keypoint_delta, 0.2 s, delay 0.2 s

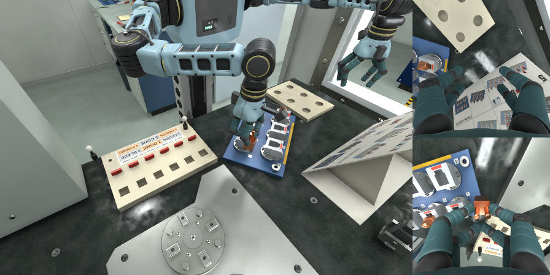R 101 406 406, -1 100 0, -62 -1 -79, 18, tips 19 -16 130, 19 18 131, -19 5 126, -19 -6 126. L 478 348 596, 1 100 0, 99 -1 -11, 60, tips 19 38 131, 19 -38 131, -19 -38 131, -19 38 131. Base. Camera 548, -2 71 70, 100 2 0

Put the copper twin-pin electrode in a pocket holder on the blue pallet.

R590529541487500492515501509t500521491i500468483m500483490r500517490 L501500501495501500504500499t500500500i500500500m500499500r500500500 B500500500
